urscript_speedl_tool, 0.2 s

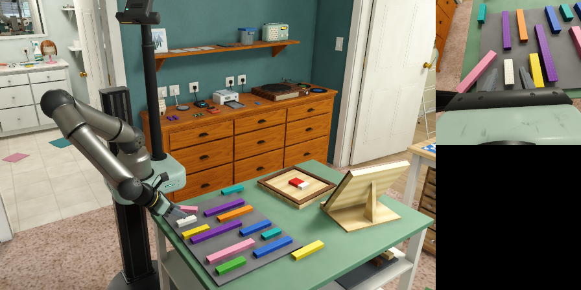R -147 716 1066, 64 67 39, 52 0 -86, 46. Base. Camera 783, -1 40 92, 100 2 0

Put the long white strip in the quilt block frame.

speedl(in_tool([-0.005, 0.001, 0.009, 0.00, 0.00, 0.00]), a=5)
rq_move(148)
set_base([0.000, 0.000, 0.00])
